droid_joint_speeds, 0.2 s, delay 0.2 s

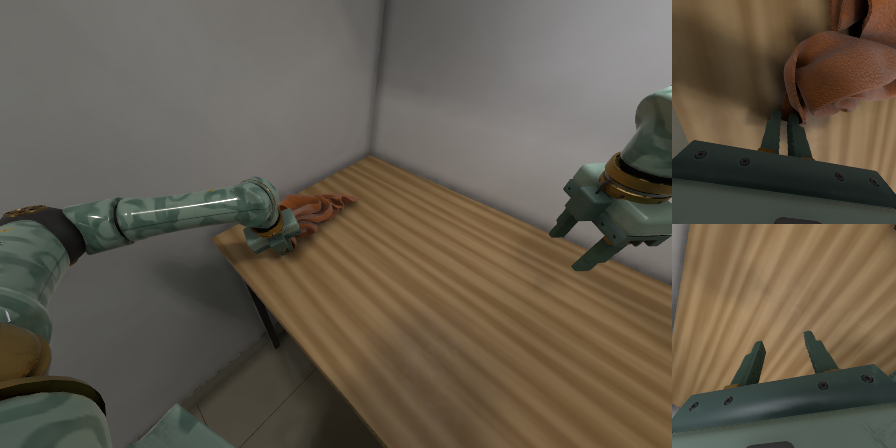R joints 120 34 -101 89 -117 107 -93, 584 -190 975, 11 -6 -99, -92 -39 -8, 55. L joints 61 66 -61 117 84 -93 128, 503 329 797, 31 4 -95, 74 -64 22, 11. Torso joints 226. Base. Head 26 43. Camera 190 36 1265, 66 32 -68, 43 -90 0

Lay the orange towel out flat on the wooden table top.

[0.00, 0.00, 0.00, 0.00, 0.00, 0.00, 0.00, 0.50, 0.02, -0.06, -0.01, -0.02, -0.02, -0.04, 0.04, 0.97, 0.000, 0.000, -0.001, 0.00, 0.00, 0.00]
